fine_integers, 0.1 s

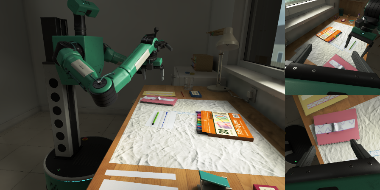R 539 -141 903, 8 38 -92, 98 -21 0, 95. L 583 37 1048, 46 -81 -36, -89 -44 -15, 110. Camera 615 -1212 1102, -12 95 -27, 99 13 0
53861,-14067,90253,-22158,-17970,-4515,9543,58340,3711,104809,18531,-12845,13895,11000

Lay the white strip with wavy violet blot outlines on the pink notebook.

done
